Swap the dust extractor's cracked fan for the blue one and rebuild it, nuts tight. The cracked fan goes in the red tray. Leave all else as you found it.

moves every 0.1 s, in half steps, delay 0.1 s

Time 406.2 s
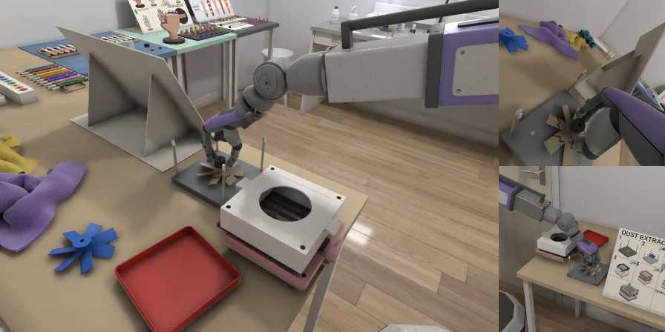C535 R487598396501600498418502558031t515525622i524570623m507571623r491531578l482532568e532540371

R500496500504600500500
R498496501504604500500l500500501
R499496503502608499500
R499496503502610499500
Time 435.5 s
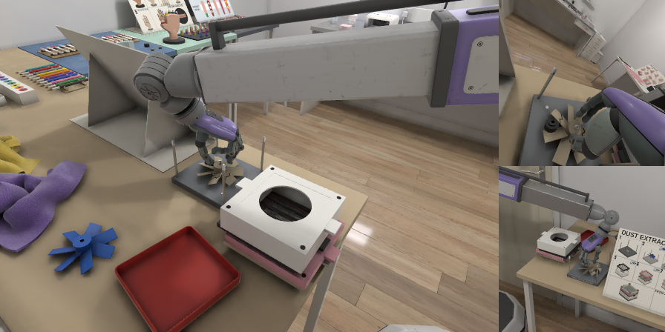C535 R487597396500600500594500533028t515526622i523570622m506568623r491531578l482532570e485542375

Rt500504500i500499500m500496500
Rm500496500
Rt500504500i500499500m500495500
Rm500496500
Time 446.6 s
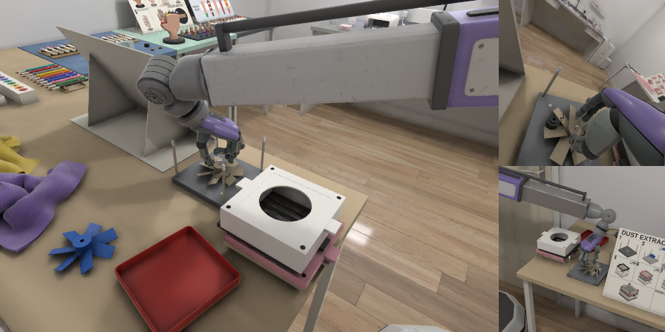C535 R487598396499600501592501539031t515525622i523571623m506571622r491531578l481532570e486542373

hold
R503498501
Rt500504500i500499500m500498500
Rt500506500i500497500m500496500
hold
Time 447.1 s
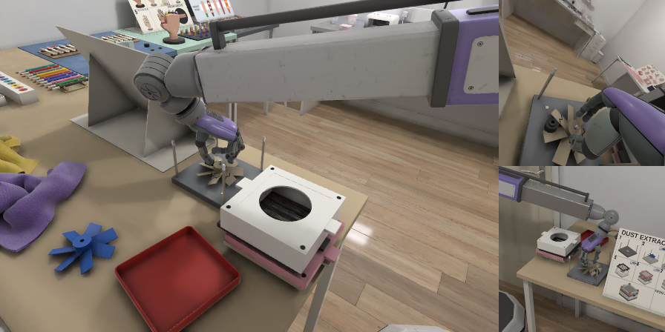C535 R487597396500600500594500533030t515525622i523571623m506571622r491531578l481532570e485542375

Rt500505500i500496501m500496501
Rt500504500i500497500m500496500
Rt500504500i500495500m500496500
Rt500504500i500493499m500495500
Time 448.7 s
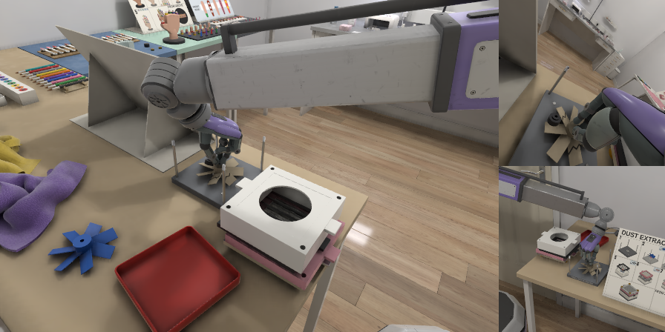C535 R487598396500600500569500572000t516539622i524554621m506551623r491531578l481532570e496541365

R503496501501392502500t502520491i498492497m499491495r500499496
R504498502501394502500i499494498r500499496l502500496
R505498504501394502500t501513494i500497499m500498499r500499496l502500496
R507498503499392503500t500507498i500499500m501503502r500499496l501499496
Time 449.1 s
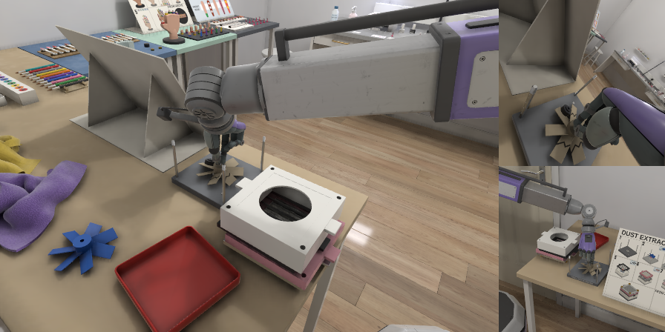C535 R486598396501600499507501600000t516544620i522550620m505543619r492530575l483531566e511541361

R505498504499392503500t499504499i500501500m501505503r500499496l500500497
R505498504499396503500r500500497l500501500
R505498504499404503500l500501502
R503498505500408504500m500502501r500501500
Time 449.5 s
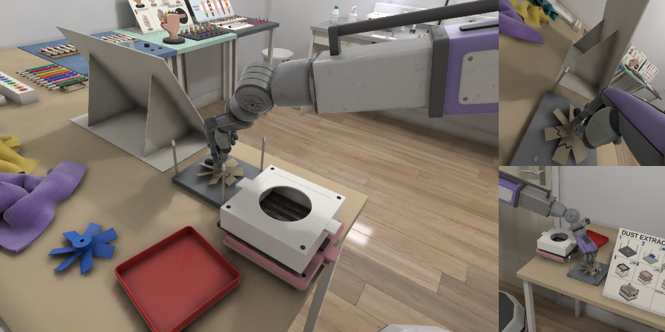C535 R487597396502600499435502576000t517543621i523553621m506546620r492529571l483531562e529540367

R500498504499410503500
R500500504499408503500i500498499m500500501l500500502
R500500504497402502500t499505498
R500500504497398502500
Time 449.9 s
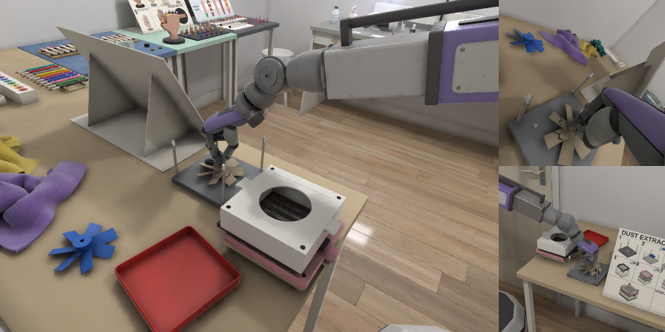C535 R487597396501600501402501519000t517543621i523553621m506546621r492530572l483531563e535540381

R498498504497394502500m500501500
R498498504497394502500
R498498504498392501500
R499500503498392501500
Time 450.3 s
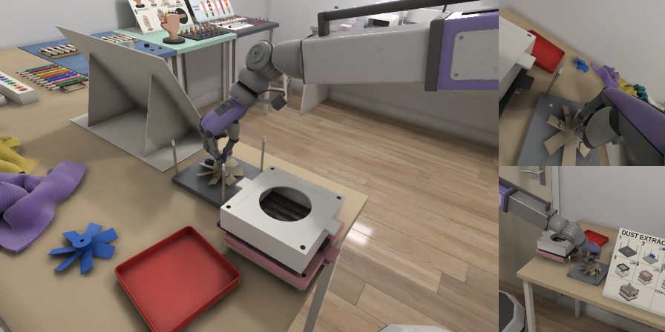C535 R487597396501600501415501447000t517543621i524553620m506546621r492530572l483531564e528540399

R498500501497392499500
R498500501497394499500
R497500502499392498500
R497500499499394498500
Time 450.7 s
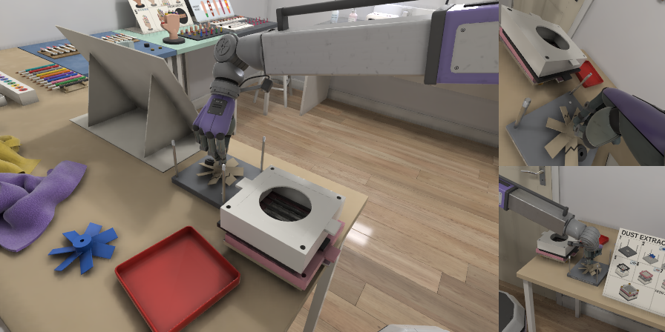C535 R488597397499600501488501401000t517544620i524554621m505546620r492530572l483531564e505541410

R497496499499426498500
R498490497498466497500
R499484498
R500480500
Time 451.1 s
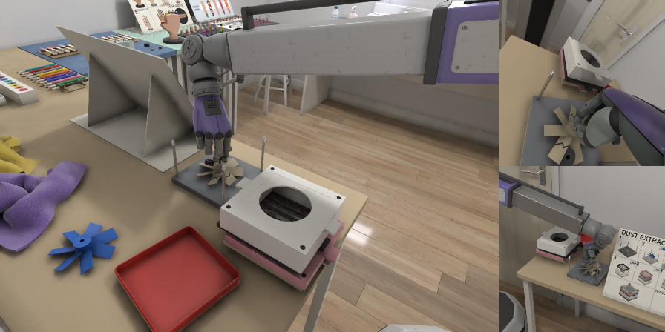C535 R487596397500600500531500405000t517544620i524554621m506546621r492530572l483531564e496541408

R503480501500500500500t500505498i499496499
R503480501t498498502i500508502m501504502r499501506l500501507
R502486499t498499502i500505502
Ri500501500
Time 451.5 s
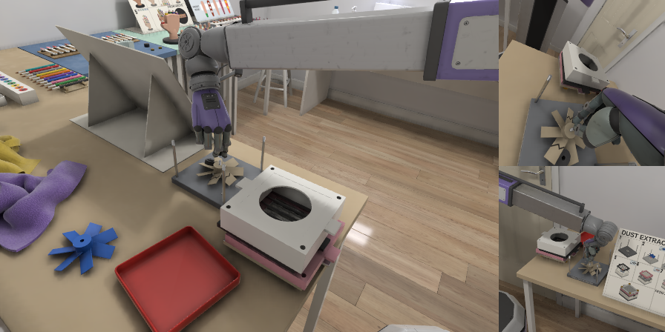C535 R487593396500600500532500405000t517545621i524555621m506547621r492530573l482531565e495538408

Ri499500500
R503498501i500499500l500501501
Rt498499500i500501500
hold
Ri500497499
Rt498496501i500496499m500505501
Rt498492501i499500500m500508501
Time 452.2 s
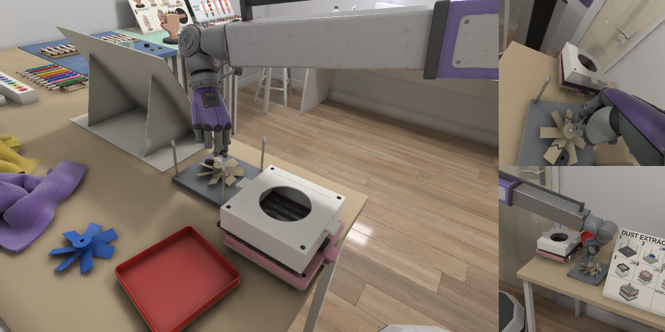C535 R487592396500600500531500405000t517545622i524557622m506549622r491531578l482532570e495537408

Rt498489500i500505501m500511501
Rt498488500i500508502m500511500
Rt499488500i500510501m500511500
Rt500488500i500511501m500512500
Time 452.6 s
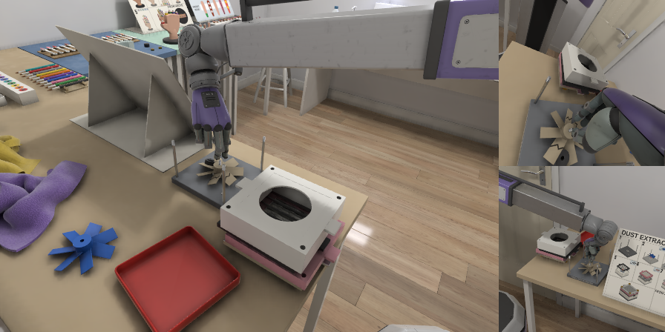C535 R487592396500600500531500405014t515533622i524562623m506562623r491531578l482532570e495537408

Rt500490500i500510500m500510500
hold
hold
hold
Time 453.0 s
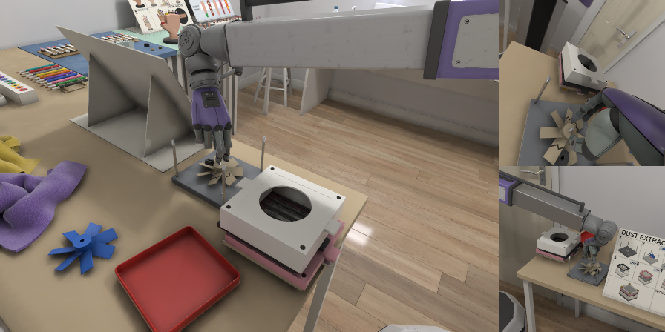C535 R487592396500600500531500405036t515522622i524573623m506573623r491531578l482532570e495537408

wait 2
R503504501
R503512501
R503518501
R502518499
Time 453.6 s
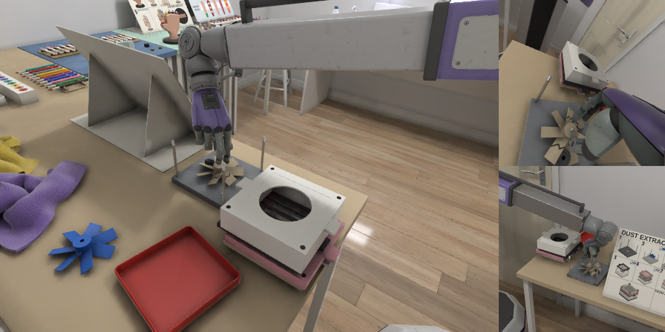C535 R487594396500600500531500405037t515522622i524574623m506573623r491531578l482532570e495539408

R502514499
R503508501
R503502501
hold
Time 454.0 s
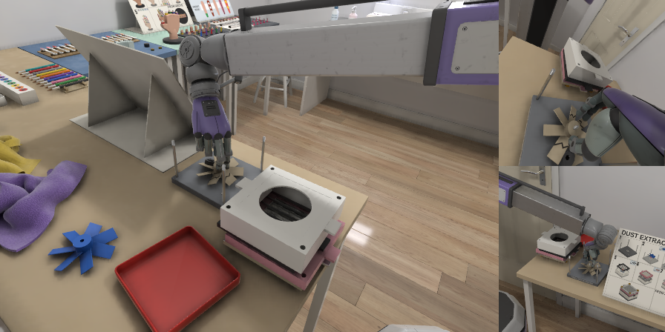C535 R487597396500600500531500405037t515522622i524574623m506573623r491531578l482532570e495542408

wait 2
R503496501500504500500t500503500i500498500m500498500
R503496501500514500500t500504500
R502496499501548502500t501511498i499495500m500495499r500499497l501500499
R503496501501584502500t500502500i500499500m500499500r500500499l500500501
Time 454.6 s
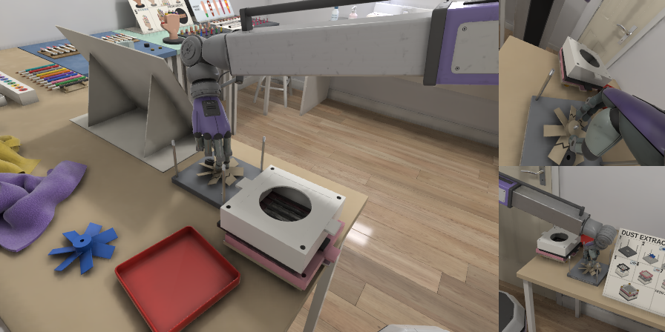C535 R487597396501600500527500404034t515524622i524572623m506572623r491531578l482532570e496542409

R504496500500602500500t500498500i500499500
R504498500498606501500
R502498499499608503500
R503498501501606502500t500499500
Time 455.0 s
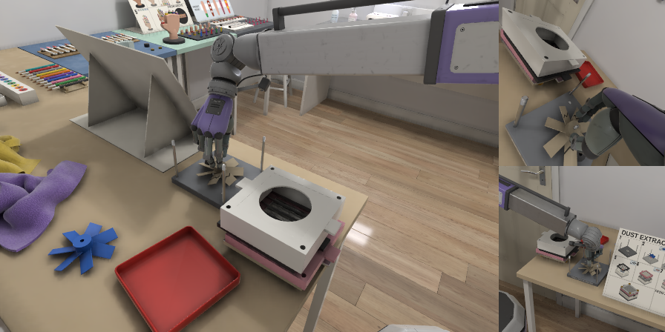C535 R487597396501600500461500408030t515525622i524570623m506571623r491531578l481532570e514541409

R504496500501606502500
R503496498501606502500
R503498498501606502500
R502498499504606502500
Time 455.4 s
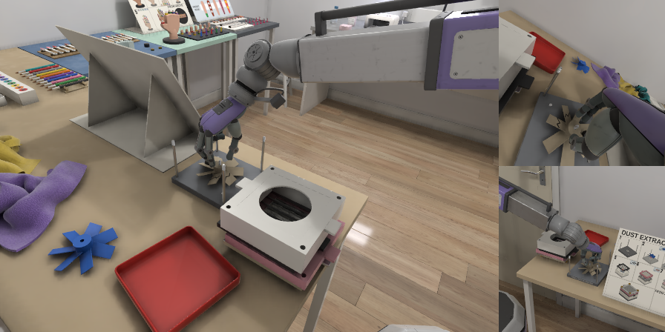C535 R487597396501600499407501462031t515524622i524570623m506571623r491531578l481532570e530540397

R502496499504600502500
R502496499504596502500
R502498499503592501500
R499498498503588501500
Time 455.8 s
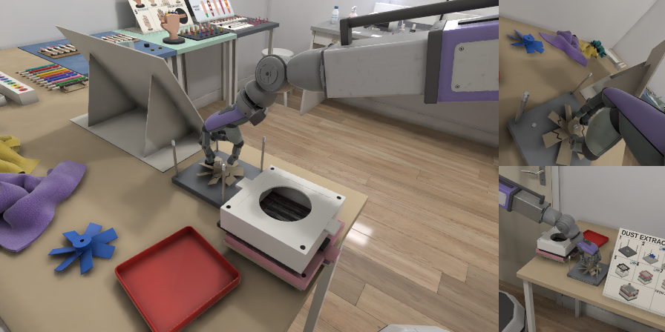C535 R487597397501600499406501535031t515524622i524570623m506571623r491531578l481532570e535540379

R499496498503592501500
R500496500503598501500
R501498502503604498500
R501498502503606498500
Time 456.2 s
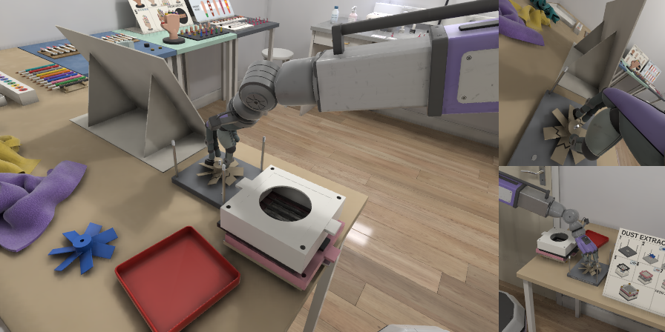C535 R487597396499600498457501590031t515524622i524570623m506571623r491531578l481532570e523540363

R500496500503606498500
R500496500502606499500
R500498500501606497500
R501498502501608497500
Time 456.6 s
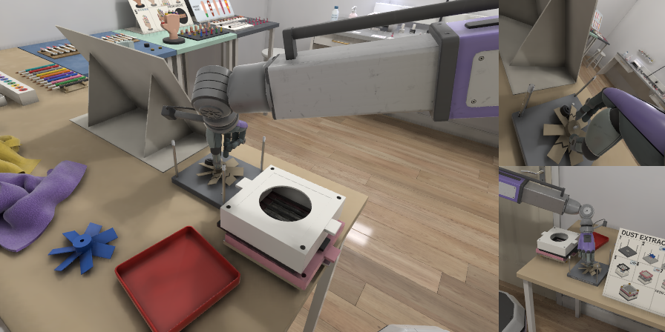C535 R487597396499600500523501597031t515524622i524570623m506571623r491531578l481532570e508540361

R501498502501606497500
R501498502499606498500
R500498500499590498500
R500498500498550497500
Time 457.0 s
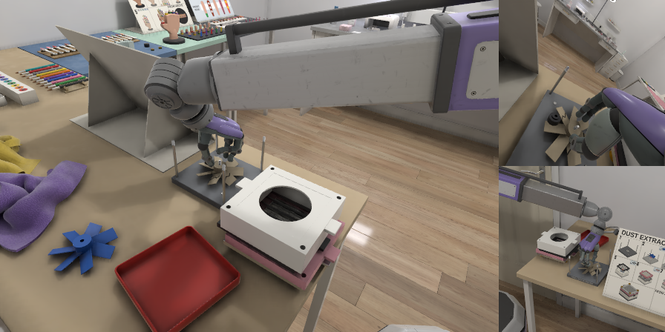C535 R487597396499600501589501545031t515524622i524570623m506571623r491531578l481532570e487541373

R503498501
R503498501499502498500
R503498501
Rt500502500i500497500m500497500
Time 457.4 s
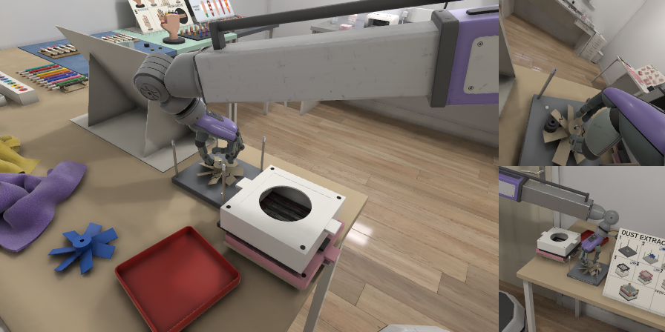C535 R487597396500600500594500533031t515524622i524570623m506571623r491531578l481532570e485542375

Rt500505500i500495500m500495500
Ri500494500m500495500
Rt500504500i500494500m500495500
Rt500504500i500494499m500495500
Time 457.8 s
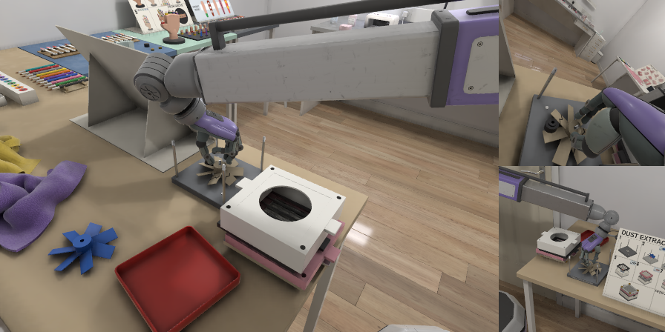C535 R487597396500600500594500533022t515529622i524565623m506566623r491531578l481532570e485542375

Rt500504500i500494499m500495500
Rt500504500m500495500
Rt500504500m500495500
Rt500504500i500498499m500495500
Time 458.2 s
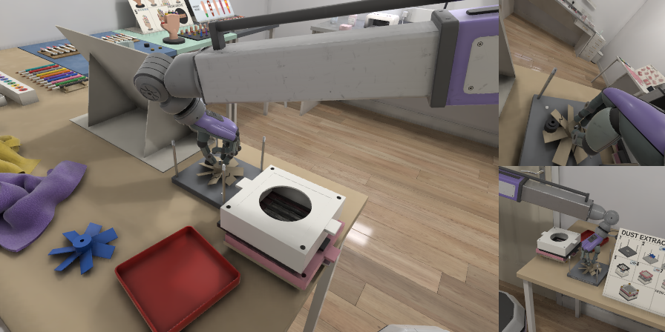C535 R487597396500600500594500533011t515533622i524559622m506560623r491531578l481532570e485542375

Rt500504500i500496499m500495500
Rt500504500i500497499m500495500
Rt500504500i500502501m500495500
Rt500504500i500502501
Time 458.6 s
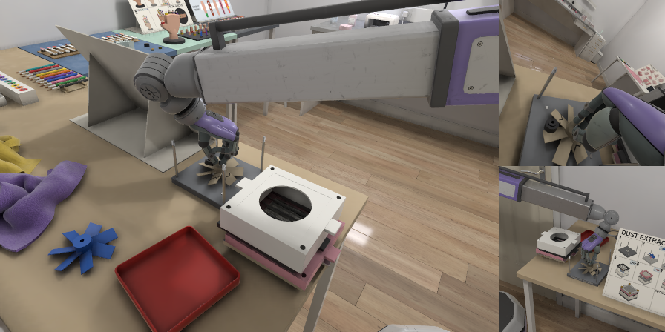C535 R487597396500600500594500533002t515538622i524555621m506554623r491531578l481532570e485542375

Rt500505500i500503501
Rt500499500i500498500
Ri500496499
hold
Rt500502499
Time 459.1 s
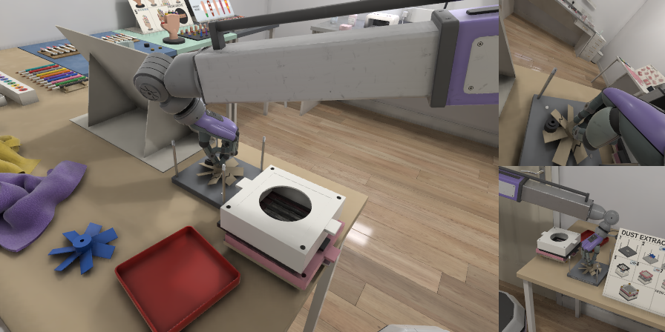C535 R487597396500600500594500533001t515538622i524555621m506552623r491531578l481532570e485542375

Rt500508497m500496498l501500499
Rt501512496i499497499m499494497r500499496l502499496
R503498501500484500500
R503498501500444500500t501510496r500499496l502500496
R505496501500410500500t501511496i499498500m500497499r500499496l502500496
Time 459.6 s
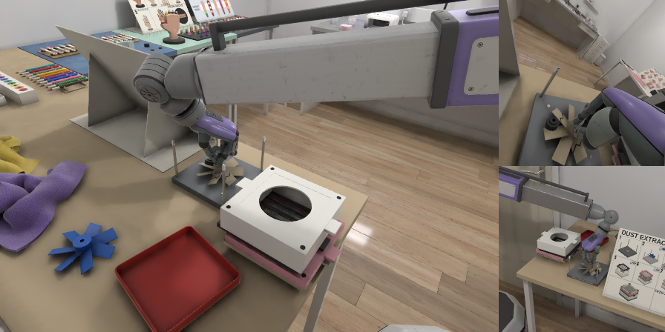C535 R486598396500600500591500542000t516542621i523552620m505546621r491531575l483531567e485542374

R507496500501396502500t501513495i499497499m500497499r500499496l501500496
R505496501501392502500t501515494i499496499m500496498r500499496l501499496
R507498503501394502500t501516492i499496498m500496497r500499496l501499496
R507498503501392502500t501517491i499496498m499496497r500499496l501500496
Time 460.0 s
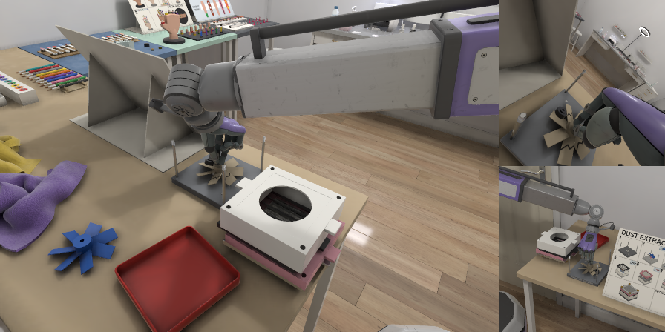C535 R486597396500600499538501593000t517543621i522550620m506545620r491529571l483531561e500541363

R507498503501392502500t500514494i500497499m499498499r500499496l500500498
R504498502501392502500t499511495i500498499m500499500r500500496l500501499
R504498502501392502500t499505498i501500500m501502502l500500502
R505498504501396502500i500499500r500501500l500501504
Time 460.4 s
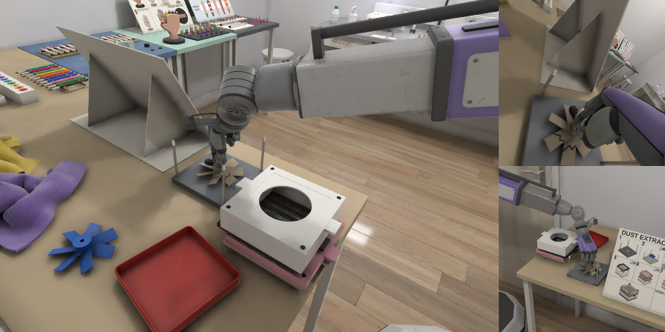C535 R487597396501600499462501592000t517543621i523553621m505544620r491529567l483531558e521540362

R505498504499402503500r500501502l500500505
R503498505499408503500r500501502l500500505
R503498505499408503500t498506498i499498499r500500502l500500504
R501498506499408503500
